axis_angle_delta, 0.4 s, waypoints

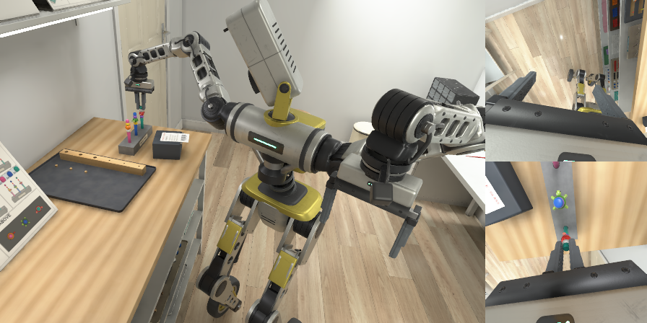R -33 -715 144, 0 -1 -100, 56 -83 0, 13. L 385 348 374, 0 0 -100, 0 -100 0, 110. Base. Camera 859 404 742, -72 -46 -52, -58 81 10

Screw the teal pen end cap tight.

right position: 0.0 -0.1 -0.3; rotation: 0.00 -0.01 -1.00 51.3; gripper: 0.9
left position: 0.0 0.0 0.0
base: 0.0 0.0 0.0
